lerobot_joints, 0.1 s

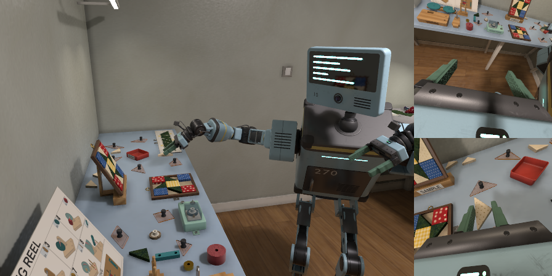R joints -37 29 94 106 -118 54 21, 84 -829 91, 36 -73 -58, -90 -44 -1, 37. L joints 108 28 -34 136 -96 85 29, 391 18 249, 27 -80 -54, -94 -34 3, 110. Torso joints 254. Base. Camera 1404 -229 637, -91 -26 -31, -28 96 0
{"right_j1.pos": -37.0, "right_j2.pos": 29.4, "right_j3.pos": 94.2, "right_j4.pos": 106.2, "right_j5.pos": -118.1, "right_j6.pos": 53.8, "right_j7.pos": 21.0, "right_grip.pos": 33, "left_j1.pos": 107.8, "left_j2.pos": 27.7, "left_j3.pos": -33.6, "left_j4.pos": 136.2, "left_j5.pos": -96.5, "left_j6.pos": 84.7, "left_j7.pos": 29.5, "left_grip.pos": 100, "t1.pos": 254.4, "forward.pos": 0.0, "left.pos": 0.0, "turn_left.pos": 0.0}

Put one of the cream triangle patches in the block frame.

{"right_j1.pos": -35.7, "right_j2.pos": 29.8, "right_j3.pos": 92.6, "right_j4.pos": 112.0, "right_j5.pos": -127.2, "right_j6.pos": 58.3, "right_j7.pos": 32.6, "right_grip.pos": 28, "left_j1.pos": 107.8, "left_j2.pos": 27.7, "left_j3.pos": -33.6, "left_j4.pos": 136.2, "left_j5.pos": -96.5, "left_j6.pos": 84.7, "left_j7.pos": 29.4, "left_grip.pos": 100, "t1.pos": 254.4, "forward.pos": 0.0, "left.pos": 0.0, "turn_left.pos": 0.0}
